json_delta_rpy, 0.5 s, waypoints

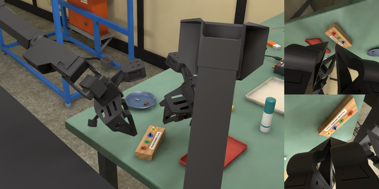R 386 -106 73, -18 61 -77, -98 -1 22, 0. L 293 -93 84, 50 -28 -82, 46 89 -3, 17. Camera -131 -614 582, 56 65 -52, 75 -66 -1

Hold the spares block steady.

{"right": {"position": {"x": -1.0, "y": 4.6, "z": -7.8}, "rotation": {"roll": 1.8, "pitch": -0.2, "yaw": 3.3}}, "left": {"position": {"x": 3.5, "y": -5.5, "z": -9.4}, "rotation": {"roll": -0.6, "pitch": -1.7, "yaw": -1.2}}}
